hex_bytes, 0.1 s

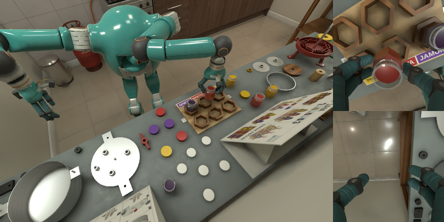R -506 481 367, -1 100 1, 48 1 -88, 64, tips 0 -41 146, 12 40 147, -12 40 147. L 182 556 505, 1 100 1, -100 1 0, 44, tips 0 29 145, 12 -32 146, -12 -32 146. Base. Camera 1464, -5 82 58, 100 6 0

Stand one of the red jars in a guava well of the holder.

8008008008008008007DE800800800800800800800800800817843823800800800C4D800800800800800800800800800800800800
